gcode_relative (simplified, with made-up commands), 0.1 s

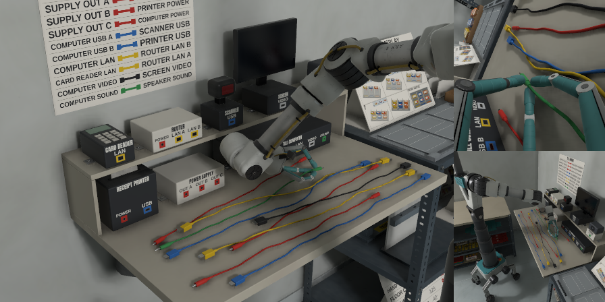R 428 -578 877, -54 -71 -44, 27 35 -90, 8, tips 0 -13 200, 7 4 199, -8 5 199. Base. Camera 107 860 1621, 35 -84 -42, -93 -38 -1

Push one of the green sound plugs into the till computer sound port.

G91 G1 X0.0 Y0.0 Z0.0 A0.0 B0.0 C0.0 S5.4
M100 (thumb) 0.0 1.3 0.0
M100 (middle) 1.4 -0.9 0.0
